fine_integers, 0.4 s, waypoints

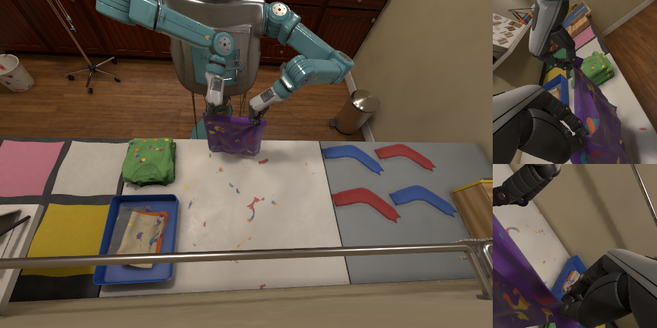R 450 -10 280, 11 -27 -96, 99 0 12, 0, tips 16 38 125, 21 51 125, 5 47 125. L 450 160 268, 0 0 -100, -34 94 0, 0, tips 15 -46 121, 22 -53 125, 2 -51 124. Base. Camera 957 47 905, -45 9 -89, 3 100 9
45023,-1009,27966,20396,20063,-1645,0,1611,3828,12474,2070,5085,12544,498,4698,12468,44987,15971,26823,5431,-30930,24,0,1473,-4592,12148,2220,-5333,12483,237,-5136,12400,0,0,0

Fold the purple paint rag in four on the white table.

46189,-1106,25651,20339,20248,-1958,41,1935,7469,10570,1900,2816,11337,499,3592,11788,46062,15961,24357,5447,-30932,-2,0,1969,-7092,10748,1904,-3346,11470,448,-4177,11891,10,-13,0
